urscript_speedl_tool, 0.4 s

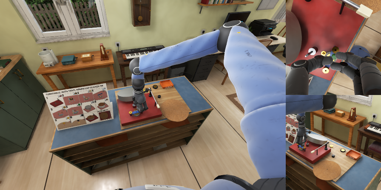R -27 695 532, 0 100 0, 60 0 -80, 0, tips 0 -13 160, 15 14 162, -15 2 158. Base. Head -7 46. Camera 1682, 0 72 69, 100 0 0

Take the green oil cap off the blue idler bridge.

speedl(in_tool([0.193, 0.064, -0.042, 0.00, 0.00, 0.00]), a=5)
rq_move(255)
set_thumb([0.000, 0.000, 0.000])
set_index([0.000, 0.000, 0.000])
set_middle([0.000, 0.000, 0.000])
set_base([0.000, 0.000, 0.002])
set_head([0.00, 0.00])
